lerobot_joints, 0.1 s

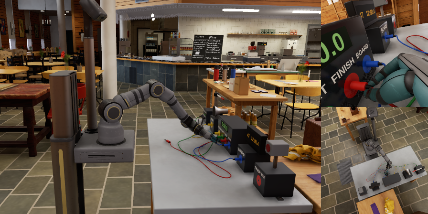R joints -23 61 3 78 87 -59 25, 651 99 44, 86 -1 -51, -1 -100 0, 0, tips 12 33 104, 13 48 106, 5 37 59. Torso joints 525. Base. Camera 208 -1354 588, 7 97 -23, 100 -7 2
{"j1.pos": -23.4, "j2.pos": 61.2, "j3.pos": 3.4, "j4.pos": 78.4, "j5.pos": 87.4, "j6.pos": -59.4, "j7.pos": 25.2, "grip.pos": 0, "thumb_x.pos": 11.6, "thumb_y.pos": 32.6, "thumb_z.pos": 104.5, "index_x.pos": 13.3, "index_y.pos": 47.7, "index_z.pos": 105.7, "middle_x.pos": 5.2, "middle_y.pos": 36.8, "middle_z.pos": 59.3, "t1.pos": 525.1, "forward.pos": 0.0, "left.pos": 0.0, "turn_left.pos": 0.0}

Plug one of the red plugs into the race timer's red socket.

{"j1.pos": -22.9, "j2.pos": 63.2, "j3.pos": 3.5, "j4.pos": 74.5, "j5.pos": 87.5, "j6.pos": -58.8, "j7.pos": 23.1, "grip.pos": 0, "thumb_x.pos": 12.8, "thumb_y.pos": 34.7, "thumb_z.pos": 104.2, "index_x.pos": 13.3, "index_y.pos": 44.5, "index_z.pos": 104.7, "middle_x.pos": 5.1, "middle_y.pos": 36.8, "middle_z.pos": 59.6, "t1.pos": 525.2, "forward.pos": 0.2, "left.pos": 0.0, "turn_left.pos": 0.0}
